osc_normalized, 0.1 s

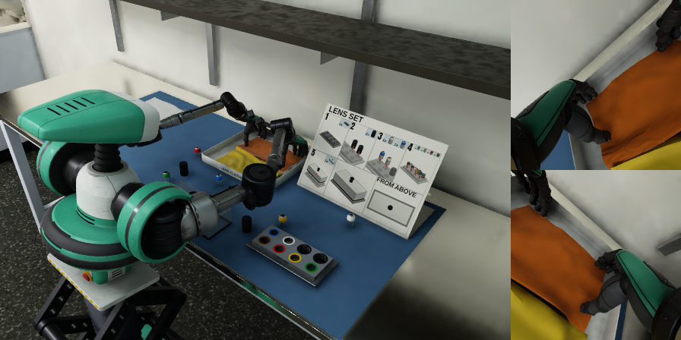R 743 -75 20, 1 5 -100, 99 12 2, 82, tips 15 -2 124, 21 95 126, 4 95 125, -13 93 122, -28 94 107. L 762 119 20, 0 -5 -100, -99 12 -1, 76, tips 15 -2 125, 21 -92 125, 4 -92 125, -13 -93 122, -28 -94 107. Base. Camera -394 -919 906, 62 56 -55, 67 -75 0

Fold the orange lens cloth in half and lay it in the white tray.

[0.000, 0.000, 0.000, 0.000, 0.000, 0.000, -0.52, 0.000, 0.000, 0.000, 0.000, 0.000, 0.000, 0.000, 0.000, 0.000, 0.000, 0.000, 0.000, 0.000, 0.000, 0.000, 0.000, 0.000, 0.000, 0.000, 0.000, 0.000, -0.55, 0.000, 0.000, 0.000, 0.000, 0.000, 0.000, 0.000, 0.000, 0.000, 0.000, 0.000, 0.000, 0.000, 0.000, 0.000, 0.000, 0.000, 0.000]
